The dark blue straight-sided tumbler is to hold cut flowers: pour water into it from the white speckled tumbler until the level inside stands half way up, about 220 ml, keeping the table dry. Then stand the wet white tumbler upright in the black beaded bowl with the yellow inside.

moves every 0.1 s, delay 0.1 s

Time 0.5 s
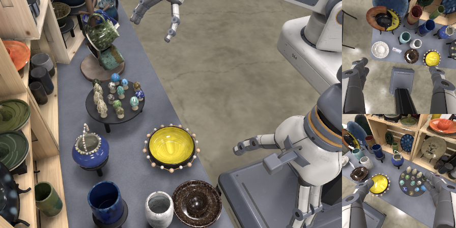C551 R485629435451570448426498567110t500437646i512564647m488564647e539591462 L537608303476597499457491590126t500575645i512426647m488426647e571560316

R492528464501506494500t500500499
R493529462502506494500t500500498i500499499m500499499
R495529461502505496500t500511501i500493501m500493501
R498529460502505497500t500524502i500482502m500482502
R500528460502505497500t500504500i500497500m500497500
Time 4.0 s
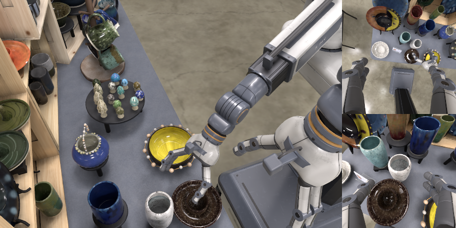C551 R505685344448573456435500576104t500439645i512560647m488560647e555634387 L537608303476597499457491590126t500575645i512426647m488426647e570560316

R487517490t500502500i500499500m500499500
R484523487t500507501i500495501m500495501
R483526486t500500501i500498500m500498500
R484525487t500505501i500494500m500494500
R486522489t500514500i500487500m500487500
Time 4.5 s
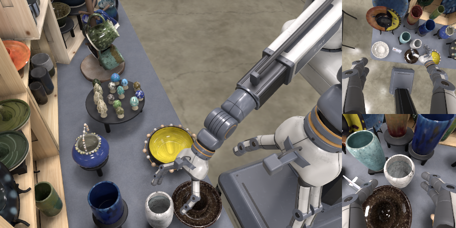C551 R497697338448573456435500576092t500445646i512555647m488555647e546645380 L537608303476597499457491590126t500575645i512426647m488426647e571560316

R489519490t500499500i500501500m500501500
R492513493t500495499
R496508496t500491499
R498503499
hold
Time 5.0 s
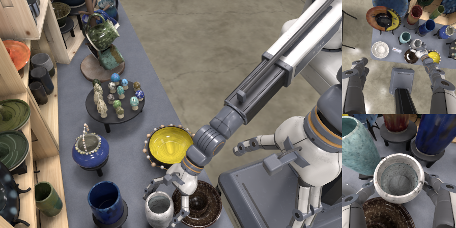C551 R492705333448573456435500576092t500445646i512554647m488554647e542651376 L537608303476597499457491590126t500575645i512426647m488426647e570560316

hold
R501498500
Rt500507500i500497500m500497500
Rt500508500i500496500m500496500
Rt500506500i500496500m500496500
Rt500502500i500496500m500496500
Ri500496500m500496500
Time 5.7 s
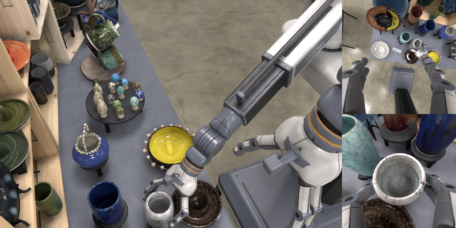C551 R492705333448573456435500576082t500451645i512550647m488550647e542651376 L537608303476597499457491590126t500575645i512426647m488426647e570560316

Ri500496500m500496500
Rt500502500i500496500m500496500
Rt500503500i500495500m500495500
Rt500503500i500495500m500495500
Rt500503500i500501500m500501500
Rt500499500i500499500m500499500
Rt500512499i500490499m500490499
Rt500526496i500478497m500478497
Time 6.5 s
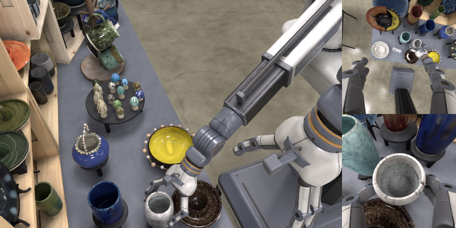C551 R492705333448573456435500576074t500454645i512545647m488545647e542651376 L537608303476597499457491590126t500575645i512426647m488426647e570560316

Rt500536492i500471495m500471495
R501497501t500534492
R501493501t500537490i500469494m500469494
R501487502
R499476504
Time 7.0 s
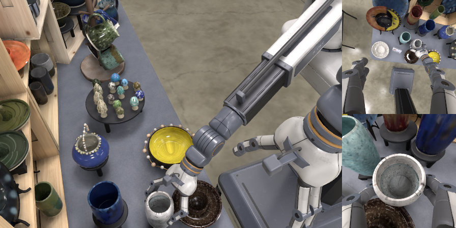C551 R492703333448573456435500576070t500456645i512544646m488544646e542650376 L537608303476597499457491590126t500575645i512426647m488426647e571560316

R498467507t500536491
R496459512
R492456516500498500500
R487457521499496500500
R484460523499494501500
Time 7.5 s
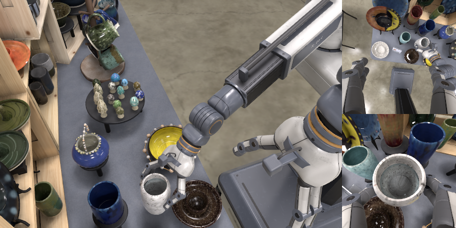C551 R488684340450573454433500574070t500456645i512544646m488544646e539633384 L537608303476597499457491590126t500575645i512426647m488426647e571560316

R479463525500492501500
R475466525501490501500
R470471523503488502500
R468475519505487504500
R468481514507488506500
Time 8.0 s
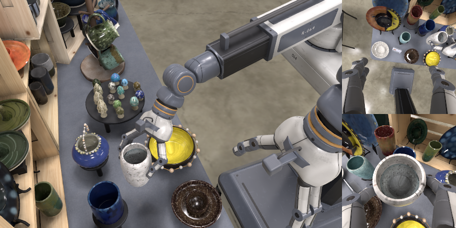C551 R474668352457574448420495559070t500456645i512544646m488544646e522620396 L537608303476597499457491590126t500575645i512426647m488426647e571560316

R470486510509489507500
R472490506511489508500
R473492503512490508500
R474495498512492508500
R475497496512493508500
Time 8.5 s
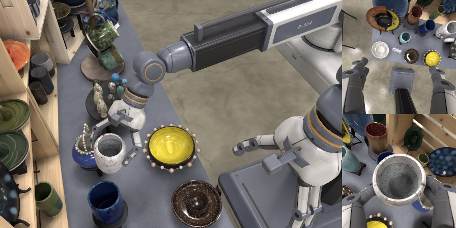C551 R457664355457578456412474540070t500456645i512544646m488544646e507615393 L537608303476597499457491590126t500575645i512426647m488426647e571560316

R477499493512493508500
R479500491512494508500
R482502490510497507500
R486503491508499506500
R492503492506499505500
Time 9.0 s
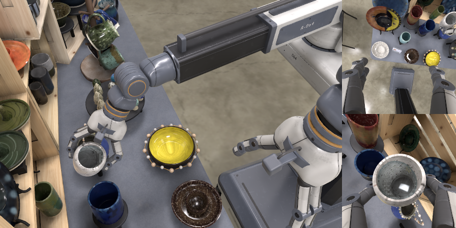C551 R446667350450580468414456525070t500456645i512544646m488544646e499616382 L537608303476597499457491590126t500575645i512426647m488426647e571560316

R496501494504499504500
R499499497
hold
R502497501
hold
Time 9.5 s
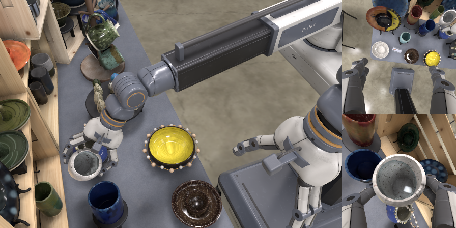C551 R444668349448580470415453522070t500456645i512544646m488544646e499618379 L537608303476597499457491590126t500575645i512426647m488426647e571560316

hold
hold
hold
hold
hold
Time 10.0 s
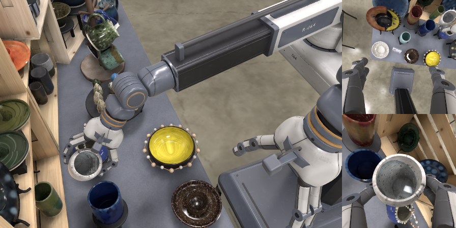C551 R444668349448580470415453523070t500456645i512544646m488544646e499618379 L537608303476597499457491590126t500575645i512426647m488426647e571560316

hold
R504495498505501503500
R507494494510502506500
R510494491513501510500
R510496491514500512500
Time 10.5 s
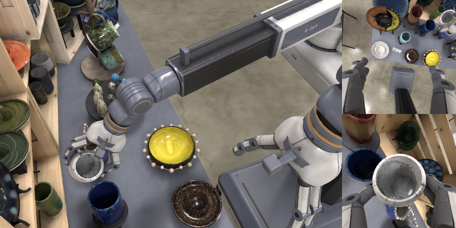C551 R446667346441578481419443517070t500456645i512544646m488544646e504618372 L537608303476597499457491590126t500575645i512426647m488426647e571560316

R506498496514500513500
R500499502514500513500
R498499504512500511500
R498499504510500508500
R499499503507500506500
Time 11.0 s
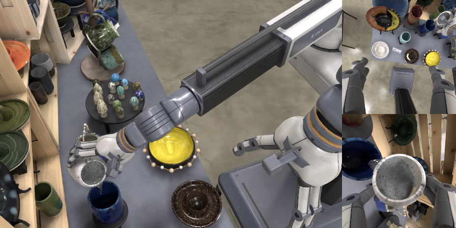C551 R446668347426567498433426502070t500456645i512543646m488544646e511624363 L537608303476597499457491590126t500575645i512426647m488426647e571560316

R500498502504500504500
R502497501504500503500
R502497501504500503500
R502497500503500504500
R502497500503500504500
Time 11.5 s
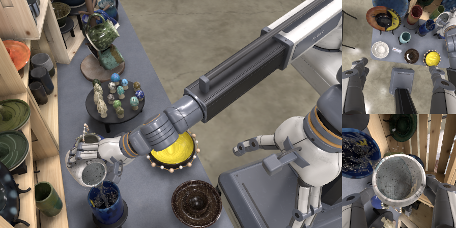C551 R446668347422562503438422496070t500456645i512543646m488544646e513627361 L537608303476597499457491590126t500575645i512426647m488426647e571560316

R502497500504500503500
R501497501504500503500
R501497501504500503500
R502498500503500503500
R502498500503500504500
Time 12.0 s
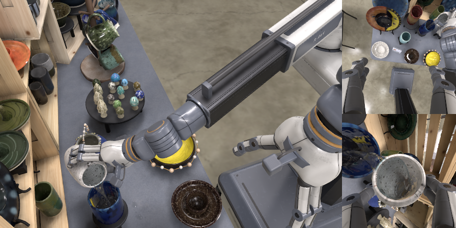C551 R446668347419558507442419491070t500456645i512543646m488544646e515629359 L537608303476597499457491590126t500575645i512426647m488426647e571560316

R502497500504500504500
R502497500504500503500
R502498500503500503500
R502498500503500503500
R502498500504500503500
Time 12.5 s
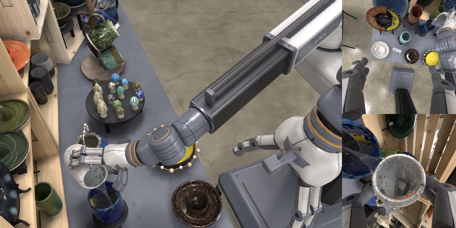C551 R446668347415552510447417485070t500456645i512543646m488544646e517632357 L537608303476597499457491590126t500575645i512426647m488426647e571560316

R502498500504500503500
R502499500504500504500
R502498500503500504500
R502498500503500503500
R502497500504500503500
